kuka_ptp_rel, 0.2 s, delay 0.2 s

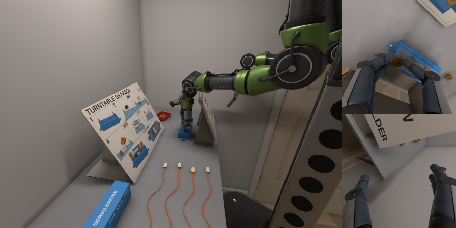R joints -15 -31 119 0 -83 0, 357 -146 172, 68 19 -71, 68 18 71, 126, tips 0 -75 146, 12 74 147, -12 74 147. L joints -5 -16 97 24 -46 142, 401 159 82, 0 0 -100, 84 -54 0, 14, tips 0 15 145, 12 -16 146, -12 -16 146. Torso joints 827. Base. Camera -22 749 443, 61 -69 -39, -75 -66 1

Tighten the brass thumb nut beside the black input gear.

L: PTP_REL {A1 1.90, A2 3.09, A3 -2.61, A4 3.11, A5 -13.86, A6 -17.86}
L: GRIP(0.0)
